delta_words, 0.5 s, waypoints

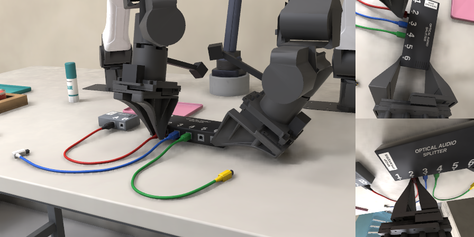R -42 238 702, -13 97 -19, 83 0 -55, 9. L 71 239 687, -48 82 31, 53 -1 85, 60. Camera 256, -1 29 96, 100 4 0

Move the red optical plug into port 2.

R right 3 away 5 tipright 1 close 9 L right 0 tipaway 0 close 10
